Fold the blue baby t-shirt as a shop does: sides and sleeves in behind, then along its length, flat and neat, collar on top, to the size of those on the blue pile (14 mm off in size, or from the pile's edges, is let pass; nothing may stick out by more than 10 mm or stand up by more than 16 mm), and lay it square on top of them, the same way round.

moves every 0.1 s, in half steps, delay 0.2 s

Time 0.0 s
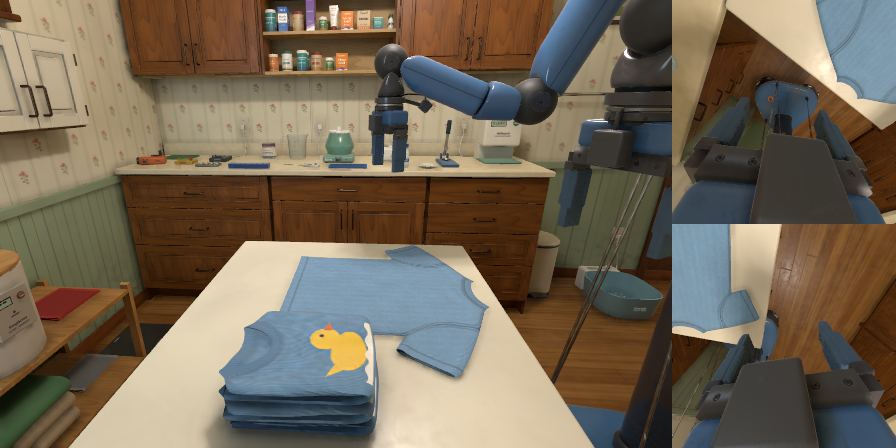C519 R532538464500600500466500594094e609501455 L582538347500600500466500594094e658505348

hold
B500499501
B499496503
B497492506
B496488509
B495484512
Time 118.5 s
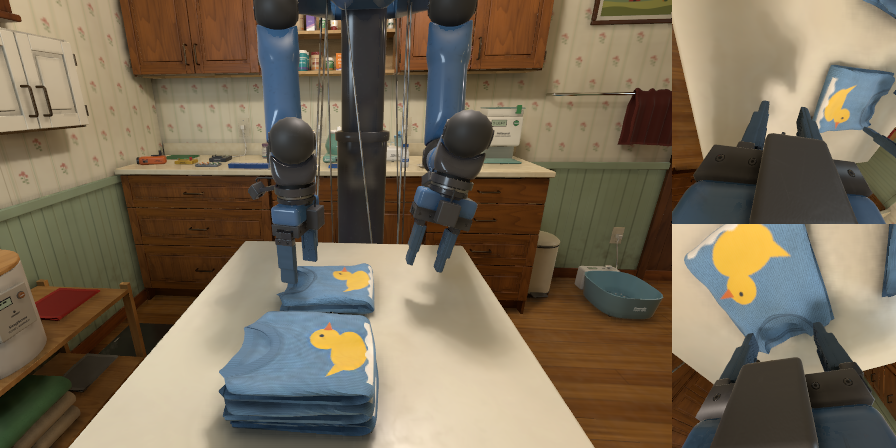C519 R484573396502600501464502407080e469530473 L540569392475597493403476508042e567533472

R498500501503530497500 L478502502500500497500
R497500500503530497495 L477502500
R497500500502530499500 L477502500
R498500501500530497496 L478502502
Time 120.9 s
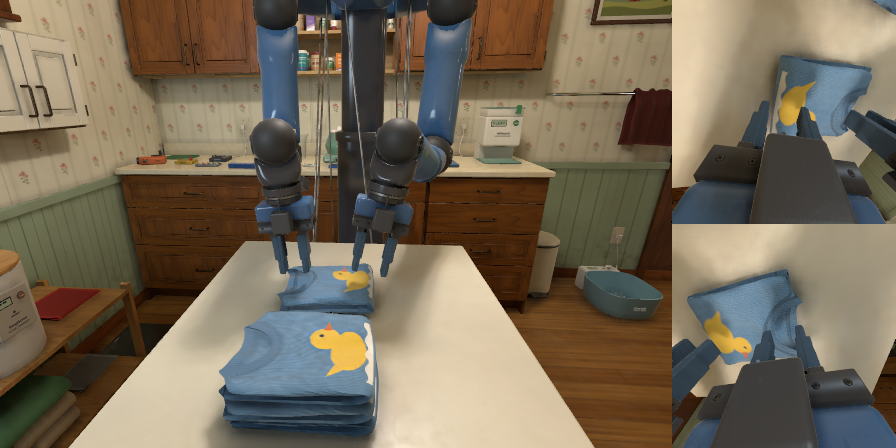C519 R482573397511599499401511509032e467531475 L516572394481598493402481508042e560532469

R503510500 L498510501
R503514500 L498514501
R502516499 L498518501
R502518499 L498520501
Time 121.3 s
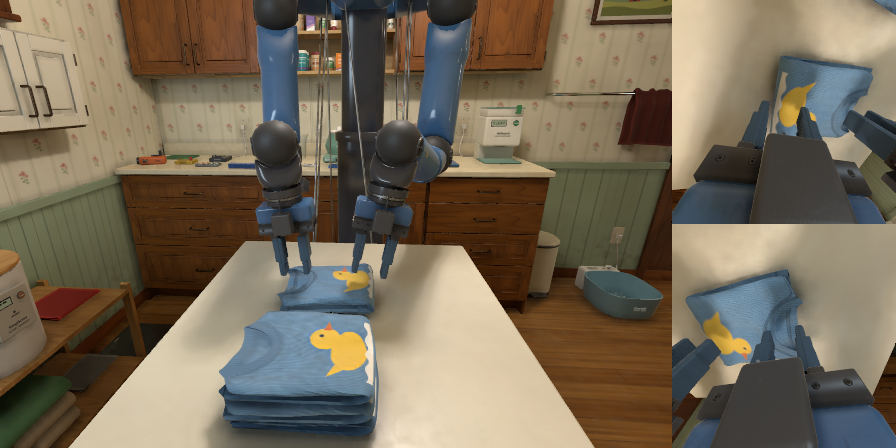C519 R482574397511599499401511508032e467531475 L515573394480598493402481508042e560532469

R503520500499500498500 L498520501499500498500
R503518500 L500518500
R503516500 L500518500
R504514499 L497516500
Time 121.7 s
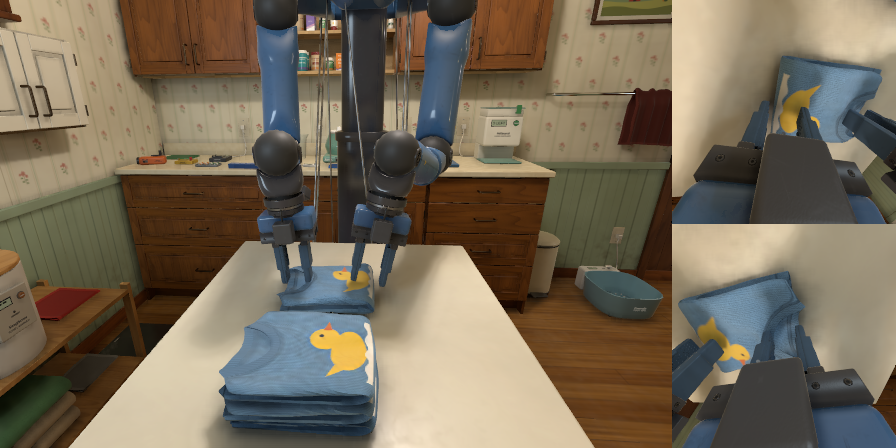C519 R483578396511599499401511508032e467531475 L515578394481598493402481508042e560532470

R503512500 L497512500
R500506500 L500506500
hold
hold
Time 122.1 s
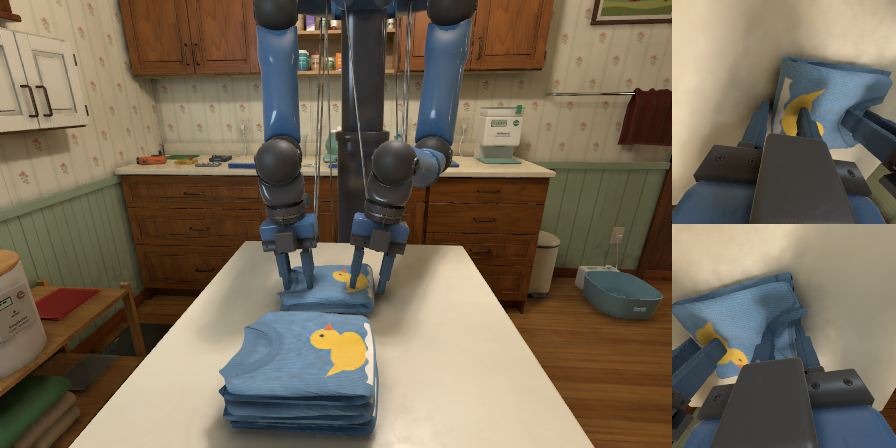C519 R484582396511599499401511508032e467531476 L515581394481598493402482508042e560532470

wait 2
R500502500
L500502500
R500502500 L500504500
hold
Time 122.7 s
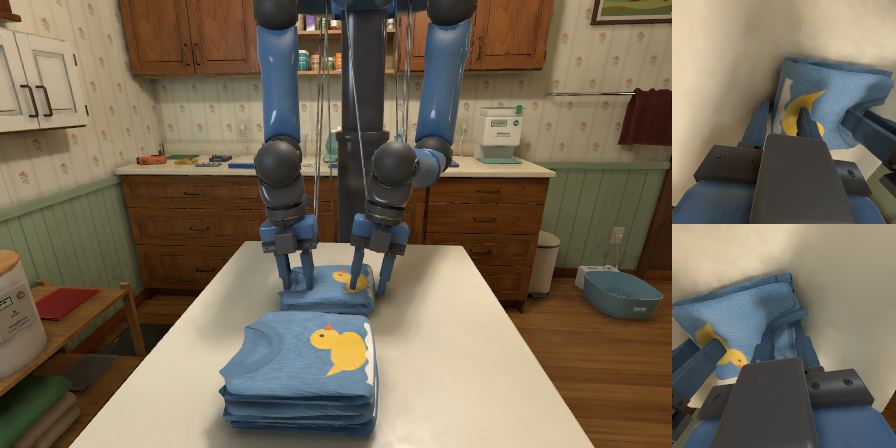C519 R483582396511599499401511508032e467531476 L515582394481598493402482508042e560532470

R500502500 L500502500
hold
L499504498
R502504499
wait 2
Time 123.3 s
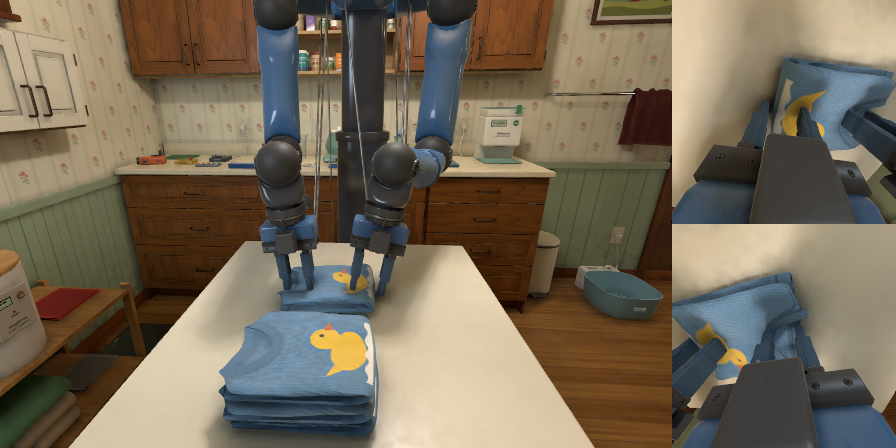C519 R484582396511599499401511508032e467531476 L515582394481598493402482508042e560532470

L499506498
R500504500
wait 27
R500504500500500497500
R500506500501500494500
L499504498
